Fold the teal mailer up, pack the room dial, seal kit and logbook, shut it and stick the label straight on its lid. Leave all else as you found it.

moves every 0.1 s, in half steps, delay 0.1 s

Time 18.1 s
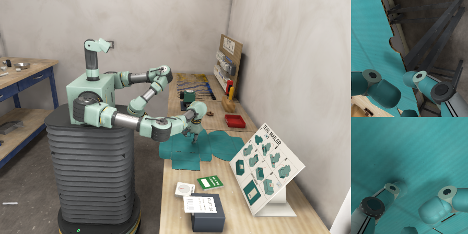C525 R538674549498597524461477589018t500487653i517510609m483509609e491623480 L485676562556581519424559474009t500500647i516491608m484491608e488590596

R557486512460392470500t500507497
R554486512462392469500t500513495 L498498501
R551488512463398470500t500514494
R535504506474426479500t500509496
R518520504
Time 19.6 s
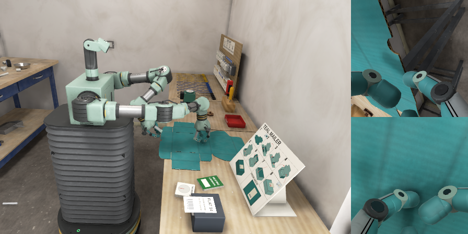C525 R553677550515599496405516527012t500504643i517510609m483509609e492613505 L485677562556581519424559474009t500500647i516491608m484491608e488591596

Rt500494505 L513504500
L518500501
Rt500492506 L517500500
Rt500492507 L514498499
L513492500
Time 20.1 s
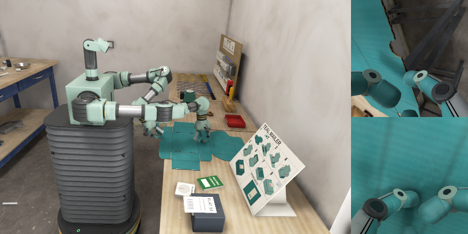C525 R553677550515599496405516527012t500503643i517510609m483509609e492613505 L487678562555581520424559474009t500501647i516491608m484491608e488592597

Rt500493506 L513484500
Rt500491506 L513470500t500497499
Rt500490507 L512458499
Rt500489507 L512444499t500493496
L516438498t500491496
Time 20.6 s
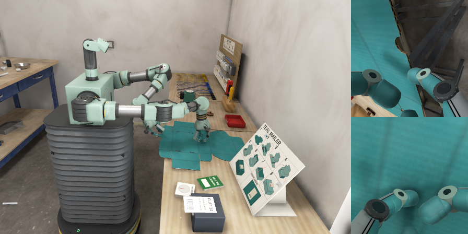C525 R553677550516599496405516527012t500503645i517510609m483509609e492613506 L488673562555581520423558474013t500506650i516491608m484491608e488589599

Rt500488507 L523438498t500490495
Rt500487507 L529448498t500490495
L529476498t500489494
Rt500487507 L529504498t500488494
Rt500487507 L530520500t500488494
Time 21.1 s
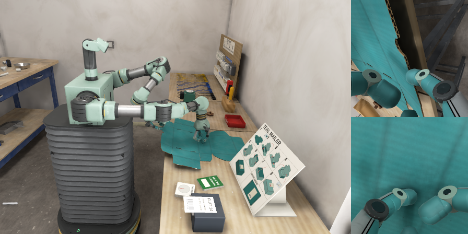C525 R552677550516599496405516527010t500501646i517510609m483509609e492613506 L490663562555581520423558474011t500503648i516491608m484491608e485580604

L533520498t500490494e508524507
L539506496t500491495
R492542499 L539492496
R490516500t500497502 L516480495
R489488498503506510500 L485482496
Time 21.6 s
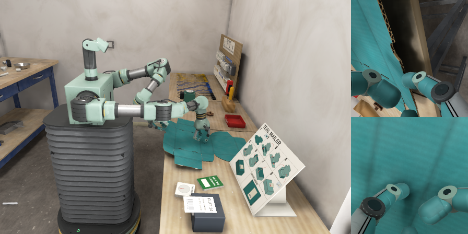C525 R553676551517598496405518527016t500490652i517510609m483509609e492612506 L493665562555581520423558474010t500498645i516491608m484491608e486582605

R479478496515534516500t500502500 L452520496t500494497
R466474491527568522500t500504499 L429558498t500497499
R452478489535594526500t500506498 L434578499
R448486487539606528500t500507497 L460574497t500505503
R449494488540610530500t500507496e498550417 L494552499t500507503
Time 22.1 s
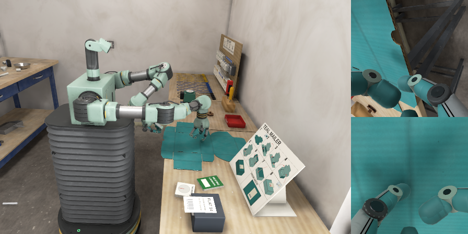C525 R547673550505600506421500562014t500493651i517510609m483509609e493611499 L485673562556581519424559474014t500493643i516491608m484491608e487586598

R453500490540610530500t500505496e491568412 L516530501t500506503
R453502490538610531500t500503497 L528510501
R454502489537604530500 L530502500t500501501
R466512491526576521500 L520498500
R481524494 L510498500
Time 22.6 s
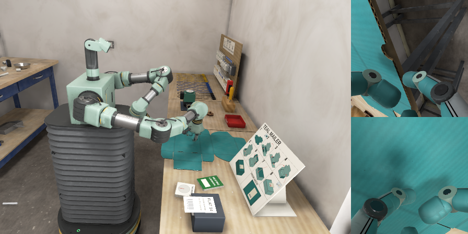C525 R538673548500594534490466594010t500500646i517510609m483509609e490624479 L488679562556581520424559474009t500500647i516491608m484491608e488591597

R492532499505514504500
R497534500
R499532498
R497534500
R498530501t500496503 L498498501
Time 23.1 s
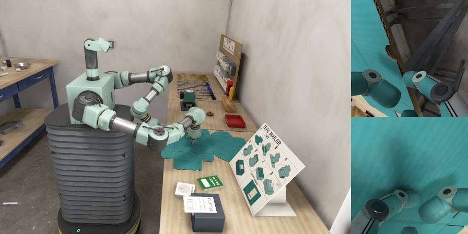C525 R536679547501593538501462593013t500506643i517510609m483509609e488631475 L489678562556581519424559474009t500500647i516491608m484491608e488591598

hold
R498520507
hold
Rt500486510
Rt500484511
R495500506t500482511 L498494504
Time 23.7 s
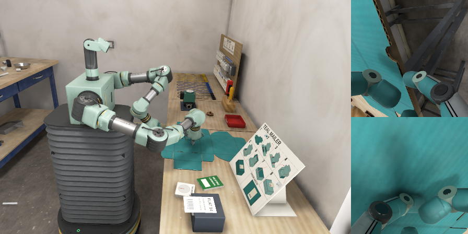C525 R537680547501592538501462592017t500512639i517510609m483509609e487633474 L489678562556581519424559474009t500500647i516491608m484491608e488591598

R495474506t500479512 L497486510500504500500
R506460508489482496500t500478512 L497482512
R523462508475448484500t500480510
R540474510461418472500t500484507
R550482513453400468500t500489504
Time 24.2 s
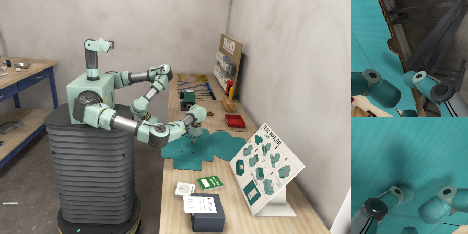C525 R538675548500594534491466594014t500494650i517510609m483509609e489627477 L489676563556581519423559475009t500500647i516491608m484491608e488589600

R552486513451396464500t500494502
R551486512451394464500
R551486512452394463500t500511496
R550486510451394464500t500514494
R540496507460412470500t500513494
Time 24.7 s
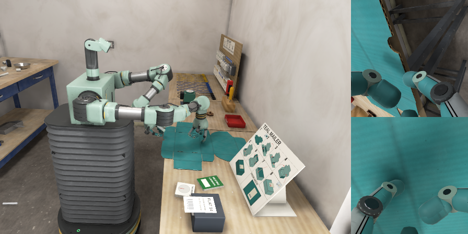C525 R549673550511599503424506565019t500486653i517510609m483509609e493612498 L489676563556581519423559475009t500500647i516491608m484491608e488589599

R524512505474444482500t500507496
R508528501
R500536500t500502499
R497538500
R497538500
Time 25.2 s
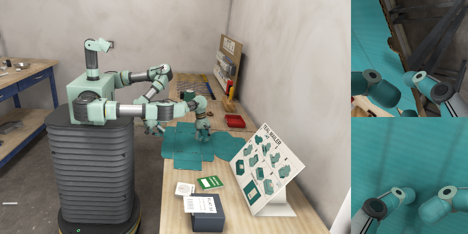C525 R555676550524597492407526528010t500499647i517510609m483509609e492611504 L489676563556581519423559475009t500500647i516491608m484491608e488589599

R493542500
hold
L503504500
R491540502t500499502 L503512500
L506514501
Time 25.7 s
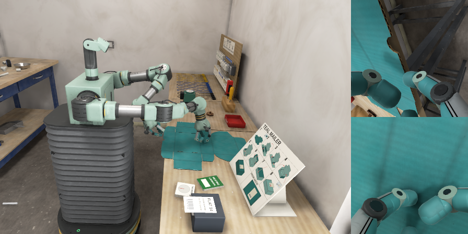C525 R556677550527596492408528528011t500502644i517510609m483509609e492613504 L488676563556581519423559475009t500500647i516491608m484491608e488589600

L507510500e504516509
L513504500
Rt500497504 L516502501
L520500500
L518498501
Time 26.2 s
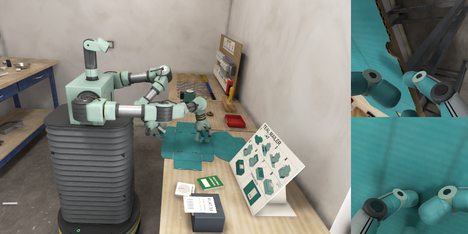C525 R557677550527596492408528528012t500503644i517510609m483509609e492613505 L490678563556581519423559475009t500500647i516491608m484491608e488592601

Rt500495505 L517494500
Rt500494505 L516488501
Rt500494505 L514476499t500495498
Rt500494505 L514464499t500494497
L514452499t500493496
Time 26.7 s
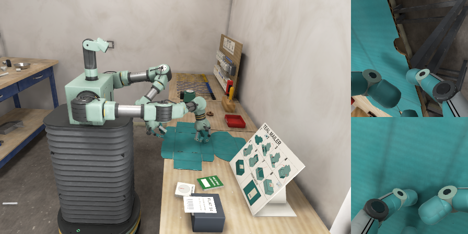C525 R556677550527596492408528528011t500502645i517510609m483509609e492613505 L492677563555581519423559475012t500505649i516491608m484491608e488590603

Rt500493505 L516442498t500491495
Rt500492506 L522438499t500490494
L529442498t500490494
Rt500491506 L532462499t500489494
L530492497
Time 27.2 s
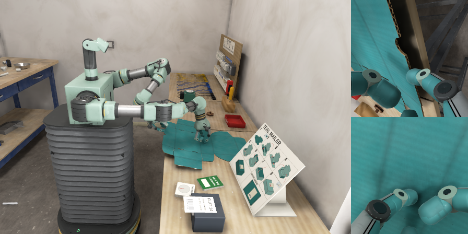C525 R556677550527596492408528528011t500502647i517510609m483509609e492613505 L493666563555581519423558475012t500504648i516491608m484491608e486581606

L529514498
Rt500492504 L529522498t500491496
Rt500493503 L533512498
Rt500496501 L540498497
R493530498 L526486495
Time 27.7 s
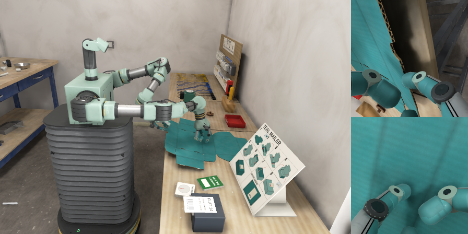C525 R556676551528596492408529528015t500492652i517510609m483509609e492612505 L496666563555581519423558475010t500498645i516491608m484491608e486581608

R492498496502502509500t500505498 L495478496t500495498
R485478494511520514500 L460498497t500496498
R474470492527554522500t500510496 L430538500t500498499e512532459
R458472491540584530500t500509496 L423570500t500498499
R450480490547600532500t500509495 L446580501t500504502
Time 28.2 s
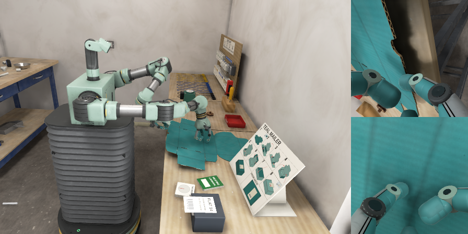C525 R555675550522597494410522538015t500492651i517510609m483509609e493611503 L494666563556581518423559475013t500494644i516491608m484491608e486581606

R450490490549606536500t500506497 L480566500t500506503
R453498490549608536500 L507540500
R456500491549608536500e491568414 L522518499
R454502489549608536500 L530504500
R460506490540588530500 L527500500
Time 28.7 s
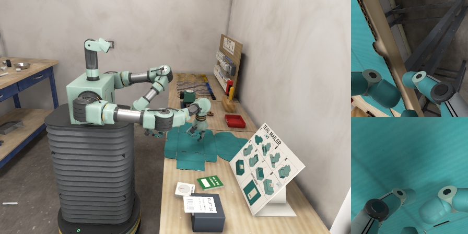C525 R545673549503598521462482591010t500500647i517510609m483509609e492617488 L490678563556581519423559475009t500499646i516491608m484491608e488591599

R474518492524556519500
R486528495
R494534499
R497534500
R497534500t500499500
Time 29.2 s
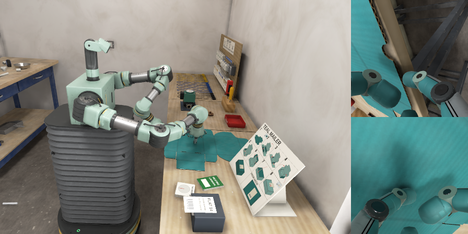C525 R540677548502593537503463593010t500501647i517510609m483509609e489629477 L493678563556581519423559475009t500500646i516491608m484491608e488591602

R497532500 L498498501
hold
Rt500492505
R498520507
Rt500489508
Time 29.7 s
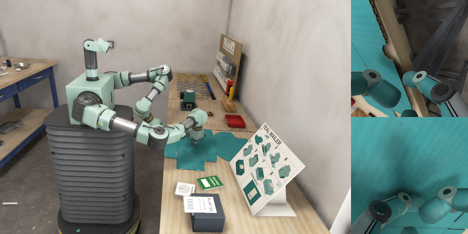C525 R540680547502592538503462592016t500510640i517510609m483509609e488631477 L493678563556581519423559475009t500500646i516491608m484491608e488591602

Rt500487509
Rt500484510
R496512505t500481511 L500494503
R496492505t500480512 L498478507
R498470501498500501500t500478513 L502462513498498501500
R504458475t500479512 L534462532497488502500
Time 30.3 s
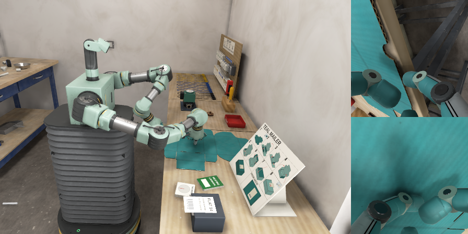C525 R540679548502592538503462592016t500509640i517510609m483509609e488631477 L493678563556581519423559475009t500500647i516491608m484491608e488590602

R512456443500500500500t500479510 L571472552496476505500
R520460417502500499500t500485506 L603480568495466506500
R524466405t500501499 L618484574493462508500
R526474401503500500500t500511495 L622486576492462506500e490518587
R526482401503502500500t500513494 L623488578492462506500e491522572
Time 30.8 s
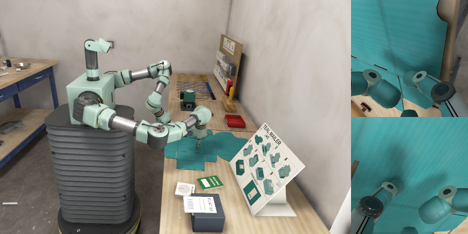C525 R543672537502592539504461592020t500485653i517510609m483509609e488626470 L508672574549583525426555461009t500500647i516491608m484491608e486586618

R526490401t500510495 L623492578495462506500e496528551
R526496398502502499500 L623494578495462506500
R526502398502500499500 L623498578495462506500
R526508398503500500500 L622500579493462508500
R526512401 L622502579492462506500
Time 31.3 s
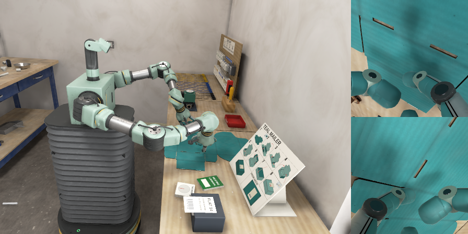C525 R549670515502592540505460591010t500499647i517510609m483509609e485623461 L534671590536587533438549439009t500500647i516491608m484491608e485591629

R524514405503502500500 L619506578494464505500
R521514414502502499500 L608510571495466504500
R516514428 L594512565495470504500
R508518451 L561518544497480502500
R499524476 L526524525
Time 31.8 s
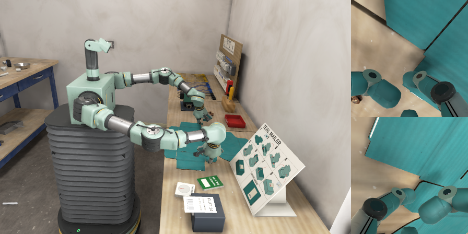C525 R555674496502591542505458591010t500500647i517510609m483509609e484621458 L558673605522590537453543423009t500500647i516491608m484491608e488600622

R491524494 L500522510
R484516502 L488516504
R480506503 L475508504
R477500502 L464502502
R474500502 L455498504
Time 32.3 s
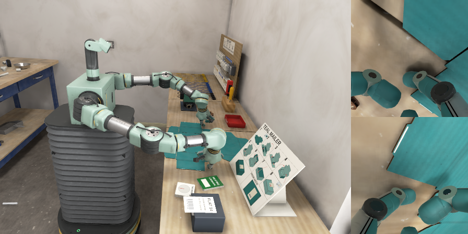C525 R554678493502591542505458591010t500500646i517510609m483509609e482624456 L560678609520591537457542420009t500500647i516491608m484491608e489604621

R474498505 L451498504
R474498505t500499501 L451498504
R475498504 L451500504
R474498502 L451498504
R476498501 L454498505t500501501
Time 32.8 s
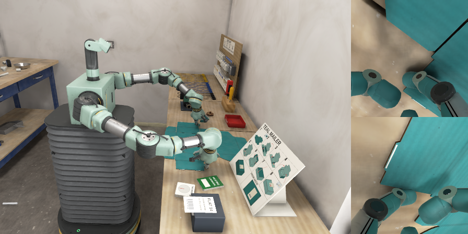C525 R550678493503591542505458591010t500501646i517510609m483509609e479625451 L551678609520591537457542420009t500499646i516491608m484491608e487600629

R484488502 L468488504t500502501
R494476505t500498502 L483474500
R499462538493498500500 L471458482502510499500
R494458582483496500500t500499500 L442448456504526495500e488460514
R484462622476494501500t500501499 L409450436507536492500t500499500e485452514
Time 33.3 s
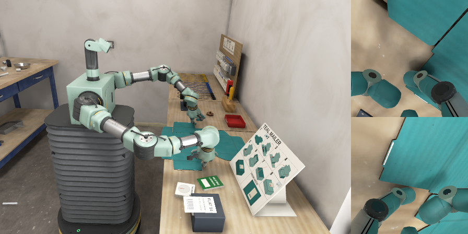C525 R547675494502591541505459591010t500499648i517510609m483509609e478625448 L545675609521590537456543421009t500501647i516491608m484491608e485596633

R474472639472496499500 L390460427507538492500e488456507
R468484647472496499500 L380474427507536492500e492462493
R462496646473496500500 L379486426507534492500e500472480
R462504643473494500500 L376496425505534494500
R463508638474494502500 L376504425506532495500
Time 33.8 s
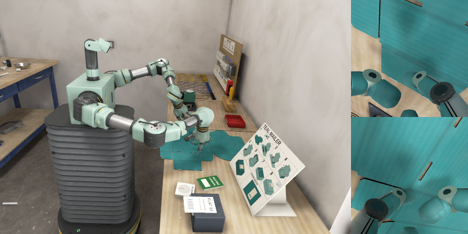C525 R543671521501597523502477597010t500500647i517510609m483509609e486619464 L524667594536587534440549437009t500500647i516491608m484491608e482587634

R470508620477496500500e526494615 L376510425506532495500
R475508596483498500500e520502603 L378514424506530495500
R486514561489498498500e510510570 L380520423505532494500
R492522529e506514541 L383526420505532494500
R496530508 L392532423505532494500
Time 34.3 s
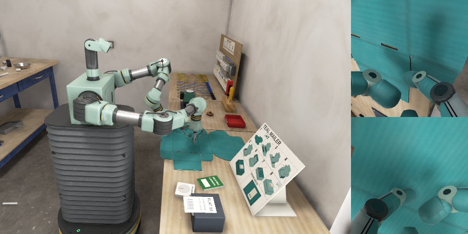C525 R537673545500600508499492600010t500500647i517510609m483509609e492617485 L499670578547584528430555455009t500500647i516491608m484491608e485584619

R497532500500500500500 L406536428506532495500
R497532500 L436538448505524496500
R497534500 L469538468
R497536502t500497502 L495540486
L508540497
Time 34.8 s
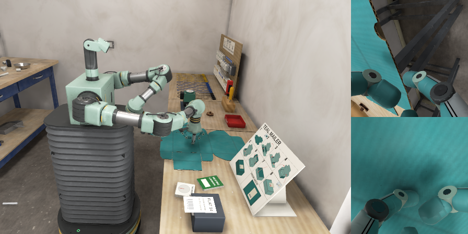C525 R537678545501600507499493600012t500504644i517510609m483509609e492620487 L482677564555581521425559472009t500500647i516491608m484491608e488590594

Rt500491507 L507530500
Rt500488509
hold
Rt500486510
Rt500484511
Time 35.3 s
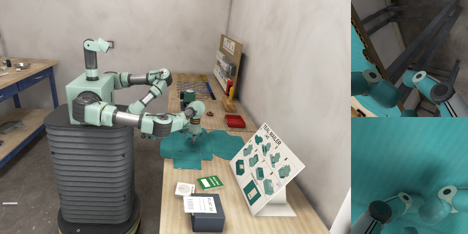C525 R537679545501600508499492600017t500511639i517510609m483509609e492621486 L483683563555581521424559472009t500500647i516491608m484491608e488594593

Rt500482512
R495524504t500481512 L511498504
R497528502 L532498509
R497532502t500479512 L550498510
Rt500478513 L553494510
Rt500476513 L542488506500502500500
